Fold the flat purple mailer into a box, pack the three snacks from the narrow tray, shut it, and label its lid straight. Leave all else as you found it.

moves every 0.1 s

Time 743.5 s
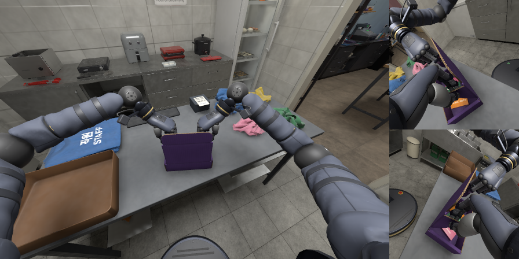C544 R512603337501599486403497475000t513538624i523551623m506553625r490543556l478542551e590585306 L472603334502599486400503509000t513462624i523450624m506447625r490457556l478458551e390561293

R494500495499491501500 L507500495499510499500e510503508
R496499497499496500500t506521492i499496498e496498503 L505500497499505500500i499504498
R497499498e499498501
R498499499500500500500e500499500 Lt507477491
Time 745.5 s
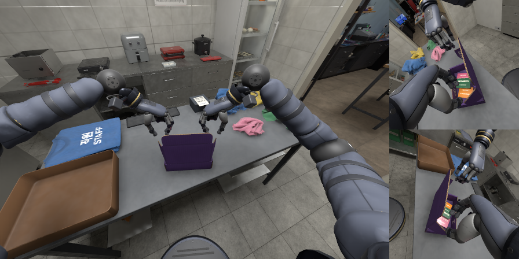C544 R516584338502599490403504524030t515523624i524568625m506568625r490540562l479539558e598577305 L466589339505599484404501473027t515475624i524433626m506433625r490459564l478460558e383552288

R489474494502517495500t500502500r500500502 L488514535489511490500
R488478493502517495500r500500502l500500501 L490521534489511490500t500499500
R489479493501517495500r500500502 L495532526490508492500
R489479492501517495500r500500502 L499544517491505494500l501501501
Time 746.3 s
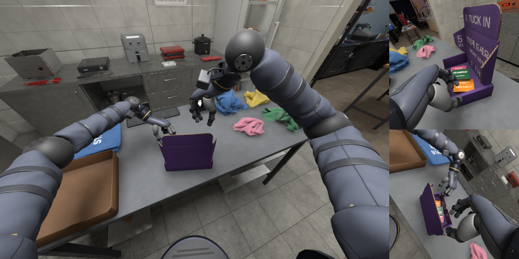C544 R506569332510599489430514570029t515524624i524569625m506568625r490540566l478539559e588559314 L465621352518590459402513487026t515474625i524433626m506433625r490460566l479461560e403572300

R489501497499518499500e492479504 L502532496
R489504497499517499500e492485505 L500527495
R488505497499517499500e490485504 L500516497
R488505498498518499500e489483504
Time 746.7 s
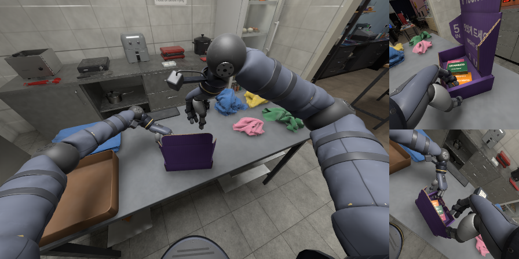C544 R501570330508599485452517586029t515524624i524569625m506568625r490540566l478539559e584552316 L465631351517590460402513487026t515474625i524433626m506433625r490460566l479461560e404577299

R489504498498518500500e488481503 L500500500
R489505497499518500500e489480502
R489505497499518499500e488477501
R489505497499518499500e486478501
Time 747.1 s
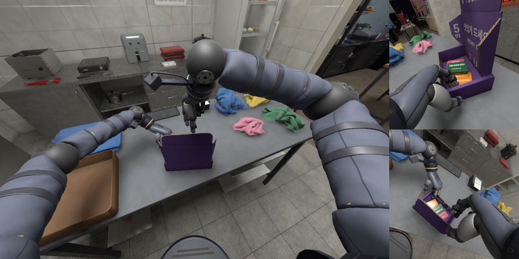C544 R496572329504598481478519596029t515524624i524569625m506568625r490540566l478539559e578542317 L465630351517590460402513487026t515474625i524433626m506433625r490460566l479461560e404577299

R490509497499515499500e488483501
R492516498499512500500e490490501
R496522499499507500500e496500501
R500524499
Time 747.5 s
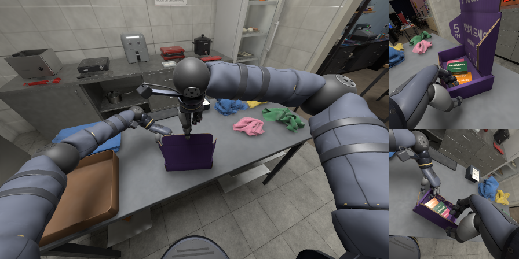C544 R493580328502598479492521598029t515524624i524569625m506568625r490540566l478539559e574538317 L465631351517590460402513487026t515474625i524433626m506433625r490460566l479461560e404577299

R501516500
hold
hold
hold
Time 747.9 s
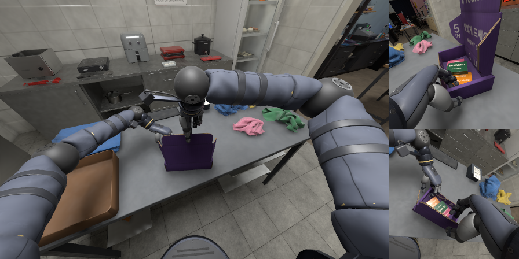C544 R493583328502598479492521598029t515524624i524569625m506568625r490540566l478539559e575540318 L465630351517590460402513487026t515474625i524433626m506433625r490460566l479461560e404577299

Rt500505500i500495500m500495500 Lt500494500i500506500m500504501
L500500500
Ri500495500m500495500 Li500506500m500504500
Rt500504500i500495500m500495500 Lt500495500i500506500m500506500
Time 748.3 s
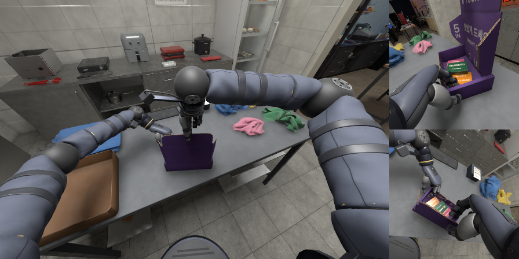C544 R493583328502598479492521597019t515529624i524563625m506563625r490540566l478539559e575540317 L465630351517590460402513487015t515468625i524439626m506437625r490460566l479461560e404577299

Rt500504500i500495500m500495500 Lt500495500i500506500m500506500
Ri500495500m500495500 Lt500495500i500506500m500505500
Rt500504500i500495500m500495500 Lt500499500i500507500m500506500
Rt500504500i500495500m500495500 Li500502499m500506499
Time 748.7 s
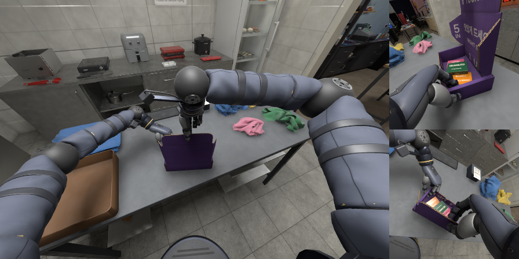C544 R493583328502598479492521598009t515533624i524557626m506557626r490540566l478539559e575540317 L465630351517590460402513487007t515466625i525444627m506443626r490460566l479461560e404577299

Rt500504500i500495500m500495500 Lt500500499m500503499
Rt500504500i500494500m500495500 Lt501484495i498509497m500504497r500500499l500499499
Rt500504500m500496500 Lt503471489i496514495m499509495r500500497l500500497
Rt500501500m500499500 Lt504463483i495519492m499514492l501500497
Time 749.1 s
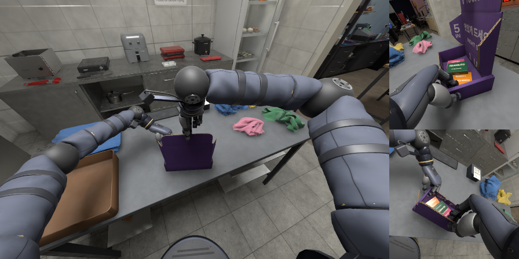C544 R493583328502598479492521598001t515536625i524552626m506552626r490540566l478539559e575540317 L465630351517590460402513487004t515464624i524445626m506445625r490460565l479461558e404577299

Rt501513495i498494497m500495496r500500499l500500499 Lt504465483i495519491r500500497l501500497
Rt503525489i496489494m499489493r500500497l501500497 Li496520491m499515492r500500497l501499497
Rt504533483i495485492m499485491 Lr500500497
Rt504531484m499486492r500500497 Lr500500497l500500498
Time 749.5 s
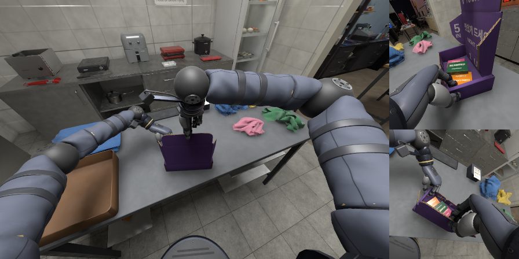C544 R493583328502598479492521598000t514539623i518552625m505552624r490540563l479539557e575540317 L465630351517590460402513487003t516463624i521445626m510445625r490460561l479460555e404577299

Rt505530485i498484493r500500497l501500498 Li498520491r500500497l500500498
Ri502483492l500500498
Rt504530485i501483492r500500497l500500498
Ri495486493r500500497l500500498 Lm496515491r500499498l500499498
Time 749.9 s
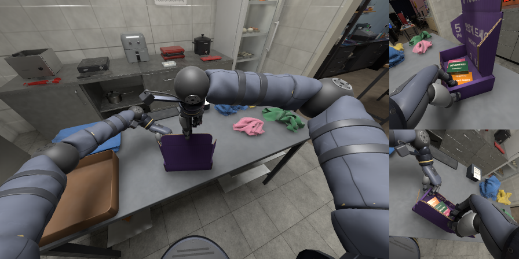C544 R493583328502598479492521598000t516539624i522551625m505551624r490540560l479539554e575540317 L465630351517590460402513487003t516463624i522445626m509445625r490460559l479460553e404577299

hold
Ri499484493r500501498l500501498
R500501503496501500500 L500501500i497519491m495516491r499499499l500499499
R499502509489501499500 L499504501
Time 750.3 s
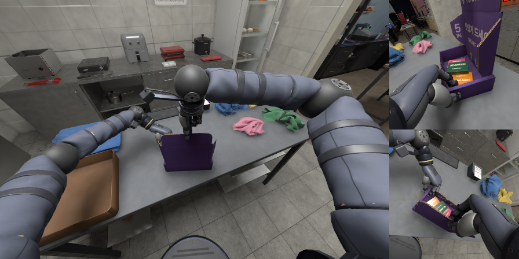C544 R493583329502597475493525597000t516539624i522551625m505551624r491541558l479540552e574541318 L465631351517590460402513487003t517464624i526446626m510445625r490459557l478459551e404577299

R498504512484500499500t501531485i498485493r499501499l500501499 L499505501
R498505511482500499500 L499507500499501500500i493516493r500498499
R499507506482500499500t500531484i497487493l500501499 L499508500
R499509501482500499500i497487494m500488493r500501499
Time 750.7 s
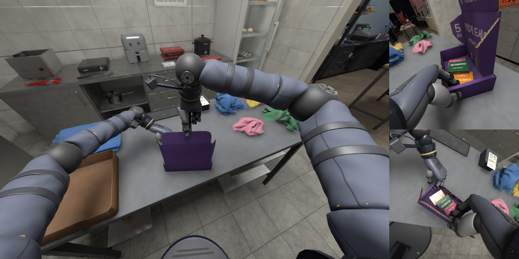C544 R492584332503587451493549587000t516537624i523550624m505550624r490541557l478541552e571544319 L464631352517590459402513487003t518463624i528446626m510445625r490457556l478458551e405578300

R499512497483500498500
R500515492484500498500
R501517489485500499500i498490496m502490495r500501499
R501519488487500499500e498508501
